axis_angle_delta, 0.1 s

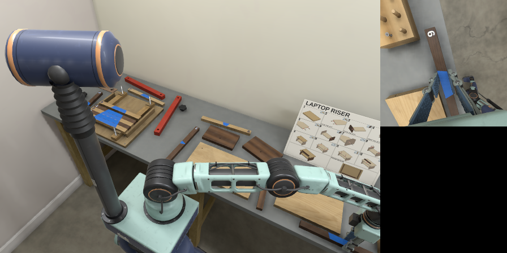R 309 -644 28, -1 -1 -100, -100 0 1, 25. Base. Camera -329 -290 991, 64 35 -68, 49 -87 2

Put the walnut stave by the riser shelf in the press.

position: 0.0 0.0 1.5; gripper: 1.5
base: 0.0 0.0 0.0
